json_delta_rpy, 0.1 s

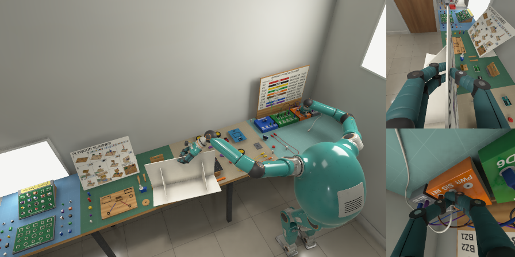R 661 -380 888, 42 -39 -82, 57 82 -10, 0, tips 0 -5 142, 12 -3 143, -12 14 148. L 287 850 1216, 15 77 -62, 98 -18 2, 0, tips 0 5 145, 12 -11 145, -12 -6 145. Base. Camera -691 1020 2305, 73 -20 -66, -33 -94 -8

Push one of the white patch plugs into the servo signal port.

{}
